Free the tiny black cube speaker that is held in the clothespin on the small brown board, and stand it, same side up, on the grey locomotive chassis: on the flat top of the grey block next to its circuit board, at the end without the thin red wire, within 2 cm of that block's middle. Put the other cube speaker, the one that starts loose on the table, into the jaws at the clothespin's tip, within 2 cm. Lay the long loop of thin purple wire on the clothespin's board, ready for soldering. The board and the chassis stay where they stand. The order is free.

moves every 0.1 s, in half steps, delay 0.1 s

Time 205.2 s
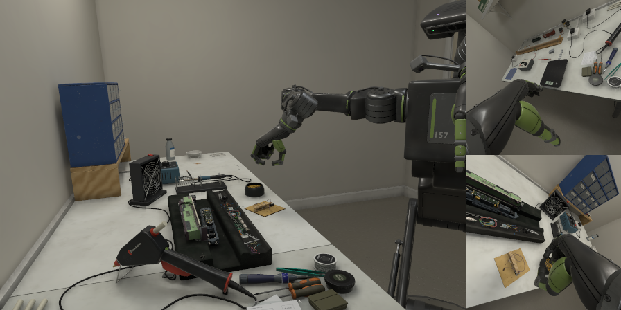C512 R525567508500600509405497531010t517529606i518564608m507544575r490540566l479539559e558520571 L600537394500600500553500585096t515512623i521394624m504394625r487393622l472396602e683513390

done
